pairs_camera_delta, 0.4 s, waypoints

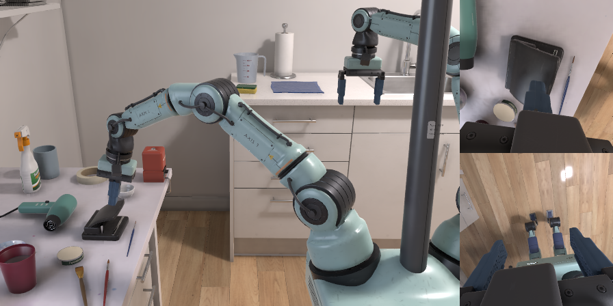R 375 -155 1307, 0 93 36, 100 0 -2, 94. L -326 130 1254, -20 91 35, 98 20 6, 0. Camera 670, 0 -93 -36

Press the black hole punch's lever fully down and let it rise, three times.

R: position x=+0 y=+0 z=+0 | L: position x=+4 y=+25 z=+9
